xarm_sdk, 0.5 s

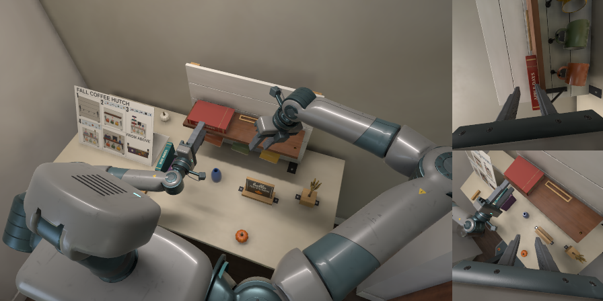R 561 -108 411, 4 36 -93, 58 -77 -27, 40. L 646 146 291, 100 0 -1, -1 -2 -100, 41. Base. Camera 13 -217 1200, 52 22 -83, 36 -93 -2
right.set_servo_cartesian([560.6, -108.1, 410.7, -164.0, -13.7, 32.8])
right.set_gripper_position(267)
left.set_servo_cartesian([646.0, 146.1, 291.5, -90.6, -0.9, -89.7])
left.set_gripper_position(269)
base.move(0.0, 0.0, 0.0)

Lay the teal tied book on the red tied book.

right.set_servo_cartesian([560.0, -107.6, 411.3, -164.0, -13.8, 32.8])
left.set_servo_cartesian([599.2, 215.5, 257.7, -109.9, -21.2, -78.7])
left.set_gripper_position(329)
base.move(-0.1, 0.0, 0.0)
